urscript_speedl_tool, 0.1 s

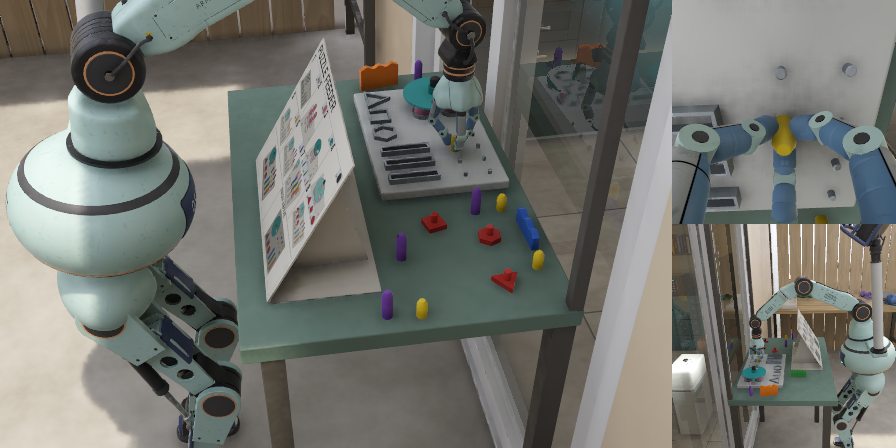R 208 934 1408, 1 100 0, 90 -1 -43, 11, tips 0 -13 145, 11 7 145, -12 7 145. Base. Camera 978, -2 63 78, 100 3 0

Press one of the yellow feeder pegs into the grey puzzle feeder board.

speedl(in_tool([-0.005, 0.000, -0.022, 0.00, 0.00, 0.00]), a=5)
rq_move(222)
set_thumb([0.000, 0.000, 0.000])
set_index([0.000, 0.000, 0.000])
set_middle([0.000, 0.000, 0.000])
set_base([0.000, 0.000, 0.00])
